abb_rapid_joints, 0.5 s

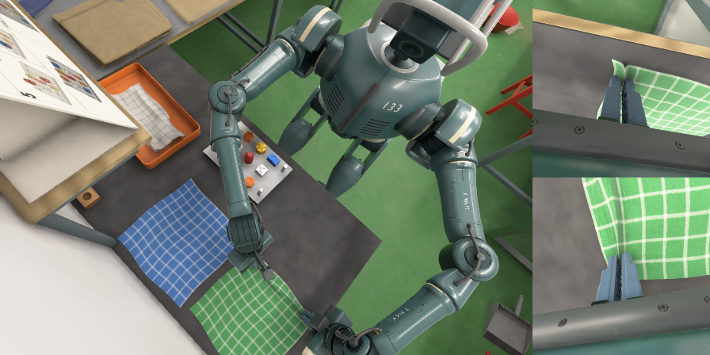R joints 89 8 -96 60 -78 67 -33, 571 37 16, 5 34 -94, 99 -14 1, 4. L joints 94 33 -109 54 -57 76 -83, 597 232 16, -4 -34 -94, 99 -13 0, 4. Torso joints 255. Base. Camera 672 -6 800, -37 -10 -92, -60 78 16
T_ROB_R: MoveAbsJ [88.6,8.3,-95.5,59.9,-77.9,67.3,-32.9], vmax, fine, tool0;
T_ROB_R: g_MoveTo 4.3;
T_ROB_L: MoveAbsJ [94.2,32.9,-108.5,53.7,-57.0,75.7,-82.9], vmax, fine, tool0;
T_ROB_L: g_MoveTo 4.4;
Set_torso [254.5];
Set_base [0.0,0.0,0.0];

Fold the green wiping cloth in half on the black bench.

T_ROB_R: MoveAbsJ [88.6,8.4,-95.6,60.1,-78.0,67.2,-32.7], vmax, fine, tool0;
T_ROB_R: g_MoveTo 7.3;
T_ROB_L: MoveAbsJ [94.3,32.8,-108.5,53.5,-57.1,75.9,-82.9], vmax, fine, tool0;
T_ROB_L: g_MoveTo 7.3;
Set_base [-0.1,0.0,0.0];
